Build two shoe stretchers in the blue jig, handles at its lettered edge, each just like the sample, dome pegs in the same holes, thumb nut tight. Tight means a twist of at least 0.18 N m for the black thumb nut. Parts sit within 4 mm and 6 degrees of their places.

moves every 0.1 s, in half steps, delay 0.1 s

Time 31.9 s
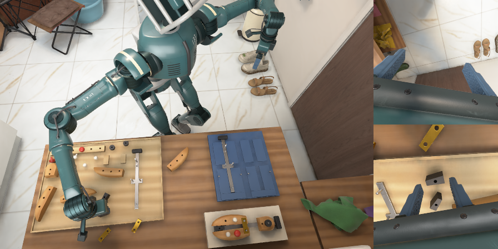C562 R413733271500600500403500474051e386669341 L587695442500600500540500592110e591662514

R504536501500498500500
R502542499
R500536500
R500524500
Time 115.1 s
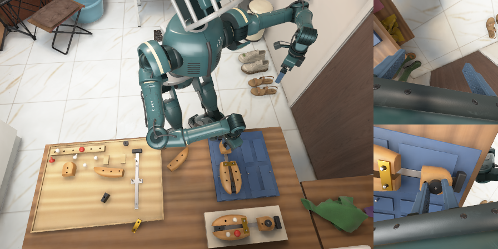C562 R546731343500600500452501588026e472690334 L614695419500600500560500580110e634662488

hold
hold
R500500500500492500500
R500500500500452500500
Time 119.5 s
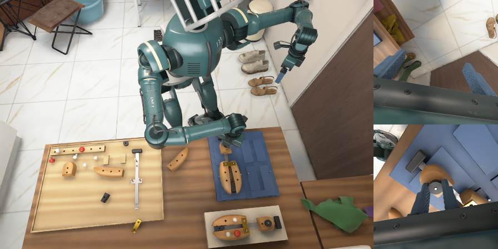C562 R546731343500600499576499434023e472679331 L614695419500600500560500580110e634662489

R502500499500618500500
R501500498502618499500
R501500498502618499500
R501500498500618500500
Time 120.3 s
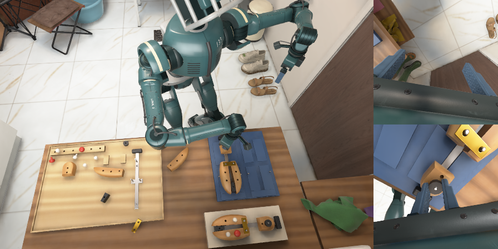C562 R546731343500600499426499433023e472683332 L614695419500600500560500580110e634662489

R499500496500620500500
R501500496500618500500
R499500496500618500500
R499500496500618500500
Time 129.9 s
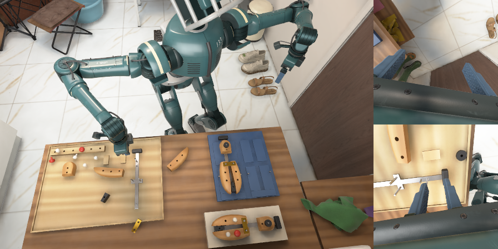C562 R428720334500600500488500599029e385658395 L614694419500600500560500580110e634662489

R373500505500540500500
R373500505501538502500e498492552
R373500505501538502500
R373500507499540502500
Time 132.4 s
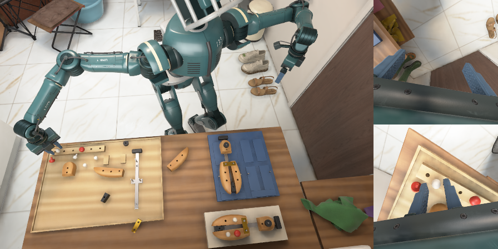C562 R349737339500600500567500575029e384662403 L614695419500600500560500580110e634662489

R500502500
R500500500500500500471
hold
R500500500
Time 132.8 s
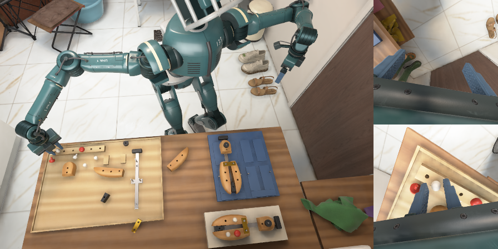C562 R349737339500600500567500575020e384662403 L614695419500600500560500580110e634662489

hold
R500496500
R500470500
R500442500e501486510
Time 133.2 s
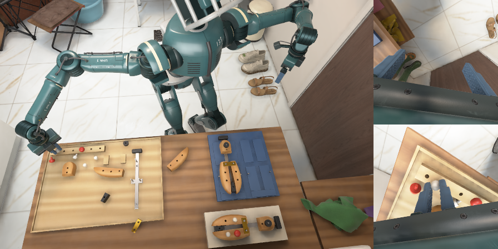C562 R349737339500600500567500575015e384661403 L614695419500600500560500580110e634662489

R500428500e501484510
R500434500e502482508
R500460500e501488502
R500486500
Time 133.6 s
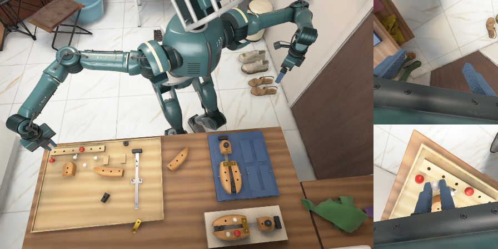C562 R349723339500600499567501575015e384658405 L614695419500600500560500580110e634662488

hold
hold
R518478497500496500500
R542460494500488500500
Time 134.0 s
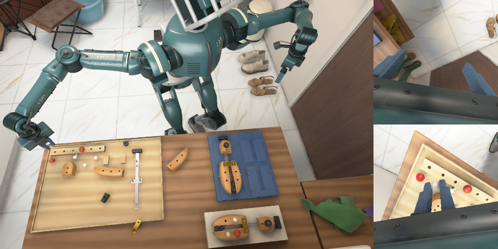C562 R349722339500600500567500575015e384657406 L614694419500600500560500580110e634662488

R578468490502478499500
R610490483502470499500e502494520
R627500480501466498500
R631500479499464498500
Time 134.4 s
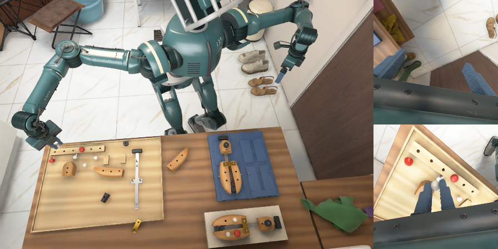C562 R367717336499600500553500585015e385655409 L614695419500600500560500580110e634662488

R630500482499464498500
R630502482499464498500e499504482
R629502480501464498500e498510465
R629502480501464498500e499510454
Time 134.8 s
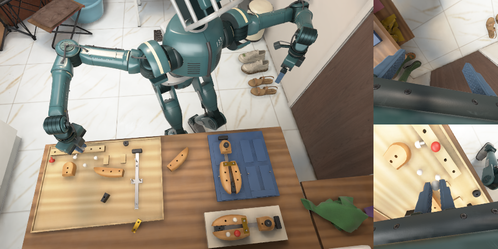C562 R394717333499600500529501596015e385655406 L614694419500600500560500580110e634662488

R630502482502464499500e501510446
R630500482500464500500e504516434
R629500480499464498500e509522423
R629502480501464498500
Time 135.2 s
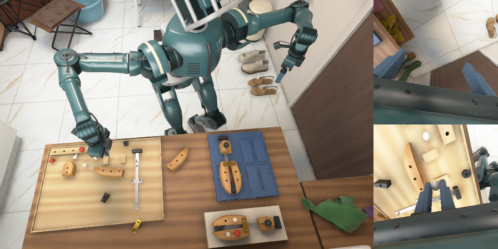C562 R421717329499600500504500600015e386658392 L614694419500600500560500580110e634662488

R628502482501464498500
R628502482499464498500
R627500480499464498500
R630500482500464500500
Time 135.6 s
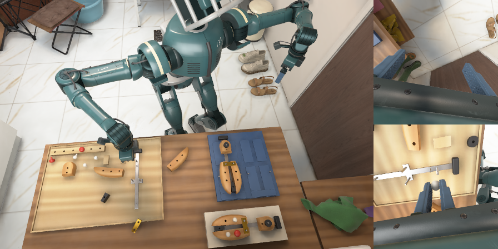C562 R448717325500600500478500597015e392665371 L614694419500600500560500580110e634662488

R630502482500466500500
R628502482500466500500
R627500480499464498500e595532404
R627500480499464498500e602526415
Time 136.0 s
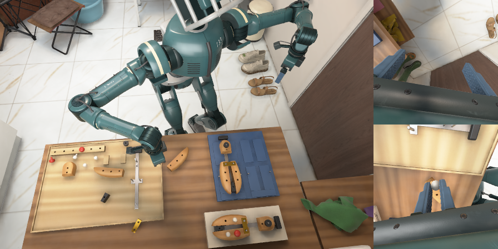C562 R475717321500600500454499589015e410674349 L614694419500600500560500580110e634662488

R627500480499464498500
R630502482499464498500
R630502482500464500500
R629500480498464499500
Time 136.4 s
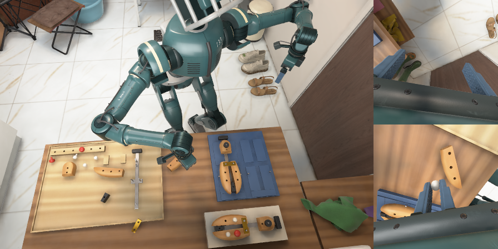C562 R502717317500600501432499574015e434678335 L614694419500600500560500580110e634662488

R627500480498466499500
R627502480499466498500
R626512481499466498500
R615526482499468498500
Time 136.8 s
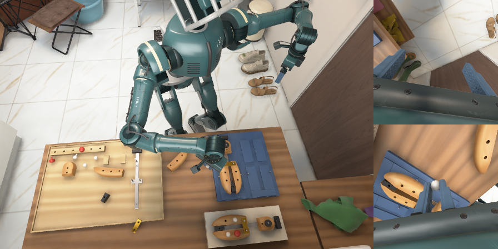C562 R528717314499600501416499554015e460678330 L614695419500600500560500580110e634662488

R578544488498478499500
R540552493498488499500
R512538497
R501516498
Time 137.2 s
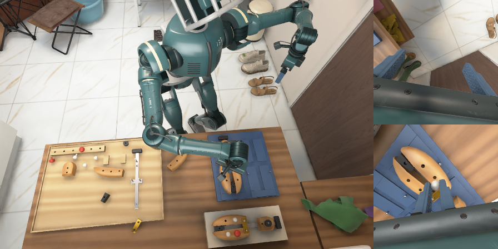C562 R543725312500600500409500542015e471681331 L614695419500600500560500580110e634662488

hold
hold
hold
hold
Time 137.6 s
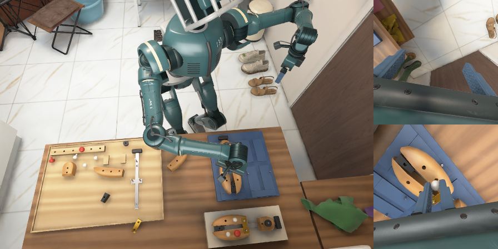C562 R543726312500600500409500542015e471681331 L614695419500600500560500580110e634662488

R498506501
R499514502
R501516504500502500500
R501516504
R501520502
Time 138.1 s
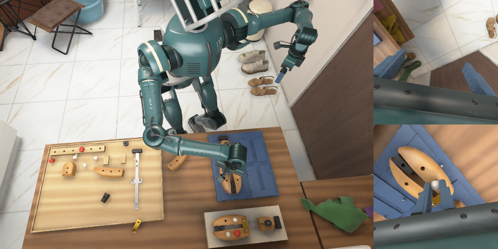C562 R543729312500600500410500543015e470683332 L614695419500600500560500580110e634662488

R500524500
R500518500
hold
hold
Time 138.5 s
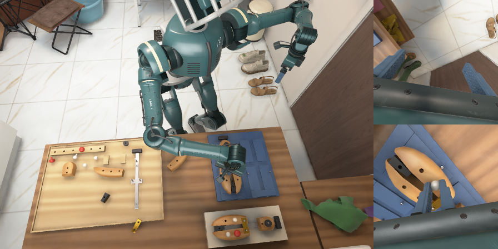C562 R543731312500600500410500543015e470684332 L614694419500600500560500580110e634662488

R500508500500500500515
R500508500500500500508
hold
hold
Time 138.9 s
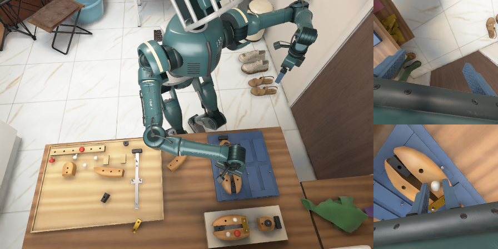C562 R543732312500600499410500543024e470684332 L614695419500600500560500580110e634662489

R498498501
R498470499
R491438498500498500529
R453434495499492498500
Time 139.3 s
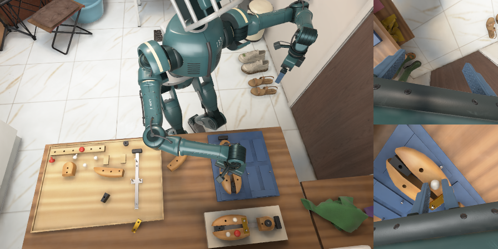C562 R542726312500600499409500542028e470681331 L614695419500600500560500580110e634662488

R407454493500486500500
R374478490500482500500
R367492492502480499500
R362500491502478501500
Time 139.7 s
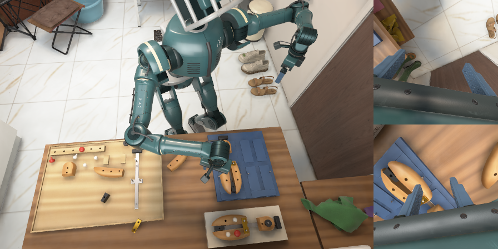C562 R519720310501600499405501531052e448679332 L614695419500600500560500580110e634662489

R362500491501478502500
R362500491501480502500
R362500491500480500500
R362500491502480499500
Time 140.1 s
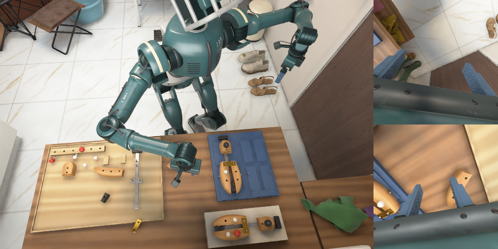C562 R491720308501600499401501517052e423677340 L614695419500600500560500580110e634662489

R364500491502478501500
R366498490501480502500
R364500491501480502500
R362500491500480500500
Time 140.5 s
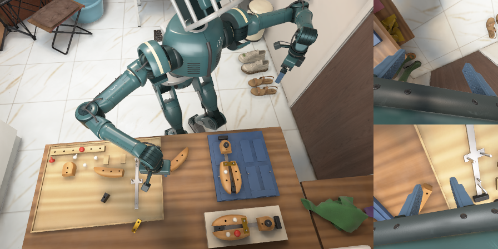C562 R463720306500600500400500502052e405672354 L614695419500600500560500580110e634662489

R373504491500480500500
R411524494500486500500
R456544498501492502500
R485536498
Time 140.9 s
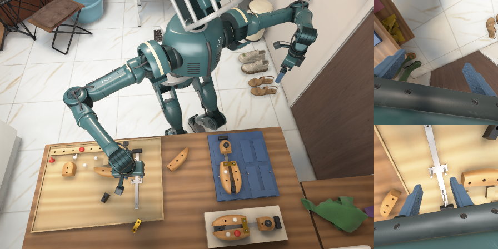C562 R443725305500600500400500491052e397668364 L614694419500600500560500580110e634662489

hold
hold
R501500502
R500504500
R502520499
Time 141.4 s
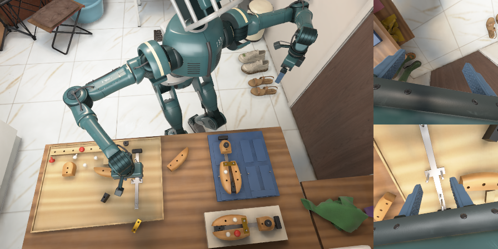C562 R443726305500600500400500491052e397668364 L614695419500600500560500580110e634662488

R504540499
R504550499
R500548500
R500544500
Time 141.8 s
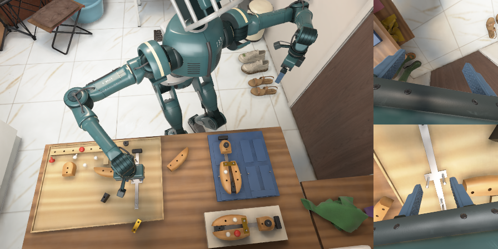C562 R444734305500600500400500491052e397670363 L614695419500600500560500580110e634662488

R500542500
R500528500
hold
R500502500
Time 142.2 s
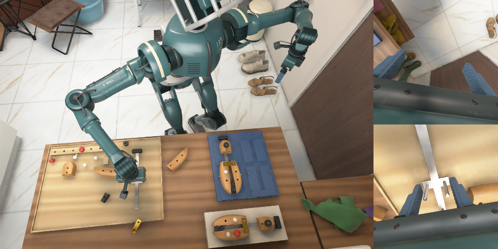C562 R443742305500600500400500491052e398670362 L614695419500600500560500580110e634662488

R500500500499500498460
R500500500499500498460
R500500500500500500460
R500500500501500502460
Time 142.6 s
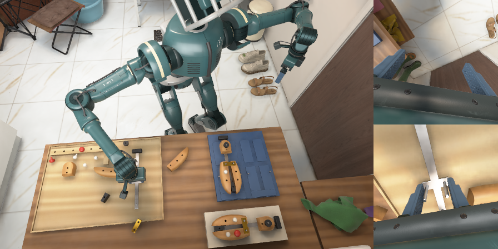C562 R444742305501600500400501491040e398670362 L614695419500600500560500580110e634662488

R500496500
R500470500500500500500
R500440500
R500424500
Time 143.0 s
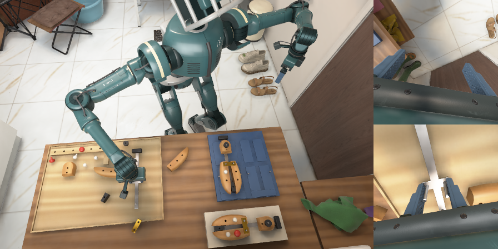C562 R443738305500600500400500491040e397669363 L614695419500600500560500580110e634662488

R500430500
R500456500
hold
hold
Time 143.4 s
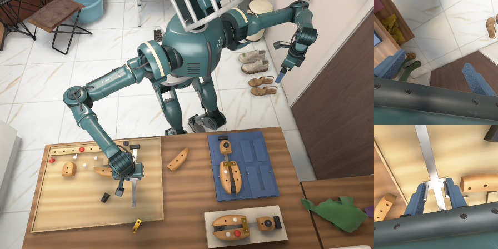C562 R443726305500600500400500491040e397668364 L614695419500600500560500580110e634662488

hold
R513470501
R530444504
R571444509
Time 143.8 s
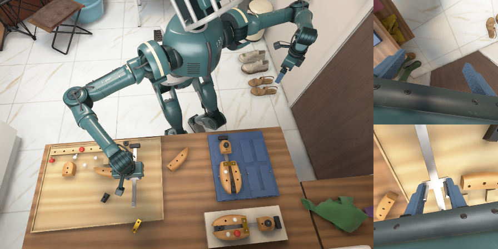C562 R446721305500600500400500491040e398669363 L614694419500600500560500580110e634662488

R608468515e540516445
R630488517e556518434
R632496518
R632500518
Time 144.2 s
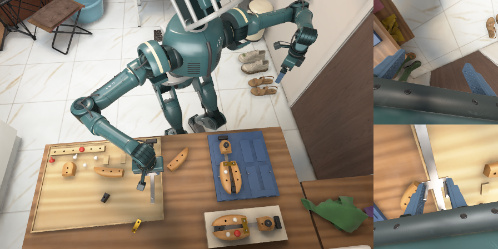C562 R470717308500600500400500492040e409672350 L614695419500600500560500580110e634662489

R634498518
R634498518502500499500
R632498518
R633500520
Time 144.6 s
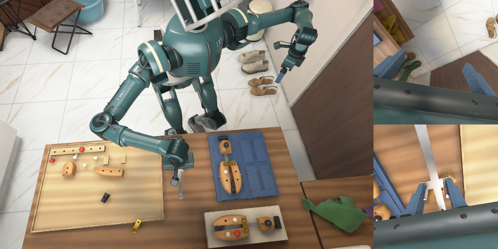C562 R498717312500600500400500492040e429677337 L614694419500600500560500580110e634662488

R632500518
R632498518
R632498518
R634498518e626494489
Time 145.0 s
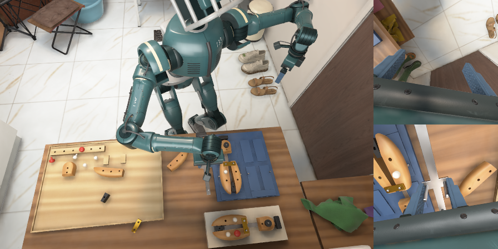C562 R526717316499600500400499492040e454679331 L614694419500600500560500580110e634662488

R634498518e627490499
R632498516e627486509
R632500516
R632500516
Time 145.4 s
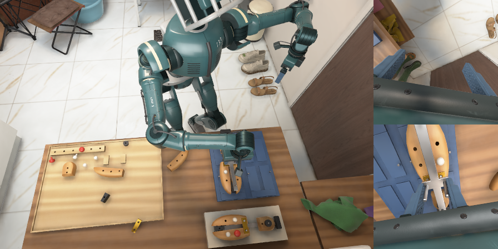C562 R553717320499600500400499492040e481676333 L614695419500600500560500580110e634662488

R632504516
R619530516
R601558513
R562574507
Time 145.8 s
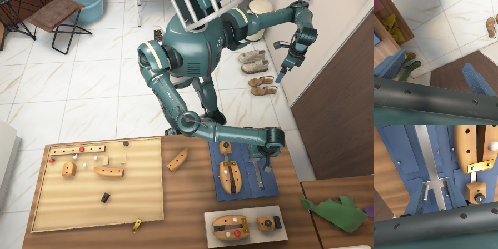C562 R578723324499600500400499492040e507675345 L614695419500600500560500580110e634662488

R527566501
R503542497
hold
hold
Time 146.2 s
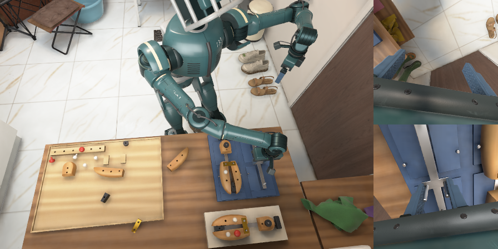C562 R582732324500600500400500492040e510678348 L614695419500600500560500580110e634662488

hold
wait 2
R500508500
R500516500
R500520500
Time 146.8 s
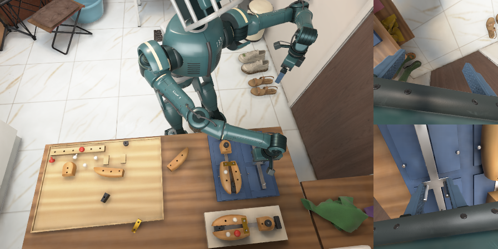C562 R582734324500600500400500492040e511679349 L614695419500600500560500580110e634662488

R500518500
R501518502
R499514504
R499508502
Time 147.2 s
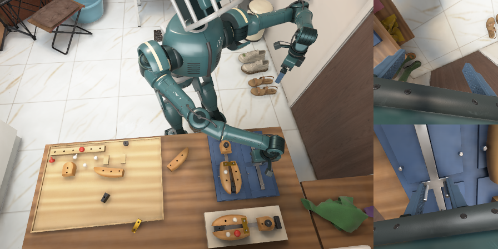C562 R582737324500600500400500492040e511681349 L614694419500600500560500580110e634662488

R497506503
hold
R502500499
R504500499
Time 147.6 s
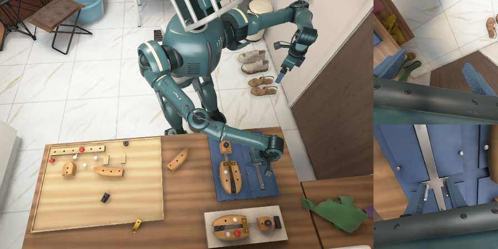C562 R582738324500600501400500491040e511681349 L614695419500600500560500580110e634662488

hold
R502504499
R499508498
R498508499
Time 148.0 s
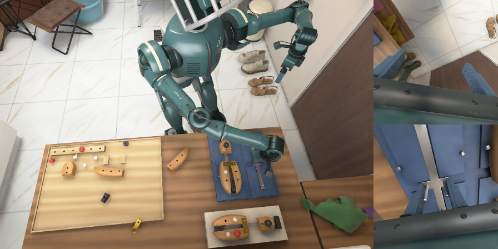C562 R582739324500600501400500492040e511681350 L614694419500600500560500580110e634662488

hold
R498508501
hold
R498508501498500501514
R498508501498500501511
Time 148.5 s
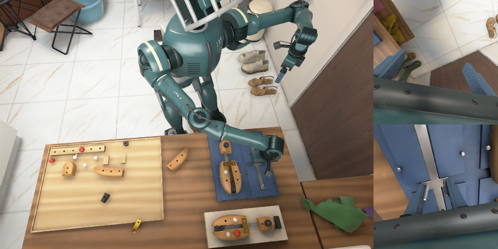C562 R582739324500600501400500492044e511682350 L614695419500600500560500580110e634662488

hold
hold
R499496498
R501470498
R499438498
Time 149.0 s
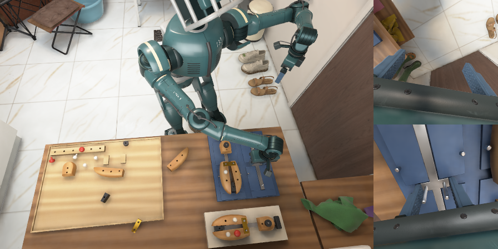C562 R582739324500600500400500492051e511681349 L614695419500600500560500580110e634662488

R487408499
R466402499501500502516
R433432498
R402472499502500499500
